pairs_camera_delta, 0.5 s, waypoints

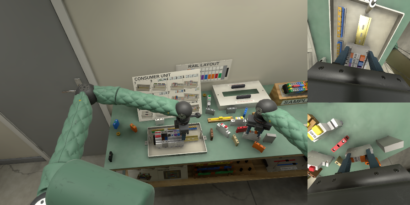R 553 167 1038, 10 68 73, 94 19 -30, 44. L 165 178 1070, 9 68 73, 4 73 -68, 56. Camera 992, -10 -67 -73

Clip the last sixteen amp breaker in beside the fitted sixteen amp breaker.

R: position x=-50 y=-59 z=-60 rotation rx=+0.8 ry=+5.2 rz=+5.8 grip=-10 | L: position x=-15 y=-32 z=-34 rotation rx=+0.0 ry=-0.1 rz=+0.1
